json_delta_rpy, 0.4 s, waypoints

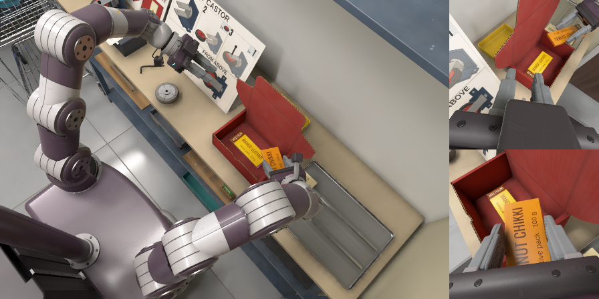R 512 -181 121, 39 66 -64, 86 -51 0, 57. L 521 130 267, 36 -74 -57, -90 -44 0, 26. Base. Camera 104 -296 1073, 31 25 -92, 71 -71 5

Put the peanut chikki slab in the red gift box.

{"right": {"position": {"x": 18.6, "y": 139.2, "z": -4.6}, "rotation": {"roll": 0.5, "pitch": -0.1, "yaw": 26.5}, "grip": 0.50}, "left": {"position": {"x": -0.1, "y": 0.6, "z": 0.0}}}
